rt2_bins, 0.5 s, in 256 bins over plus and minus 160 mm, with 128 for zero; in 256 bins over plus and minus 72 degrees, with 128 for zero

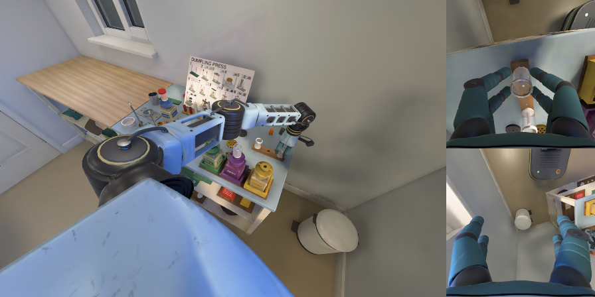R 343 -336 413, 0 0 -100, 0 100 0, 112, tips 19 -66 131, 19 66 131, -19 66 131, -19 -66 131. L 607 184 58, 0 0 -100, -99 -17 0, 29, tips 18 22 131, 19 -23 131, -19 -23 131, -19 23 131. Base. Head 48 52. Camera 104 55 631, 41 46 -79, 74 -67 0

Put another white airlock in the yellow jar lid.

0 128 128 128 128 128 128 0 128 128 128 128 128 128 128 128 128 128 128 128 127 128 128 128 128 128 230 128 120 127 128 135 127 128 135 127 128 121 127 128 128 128 128 128
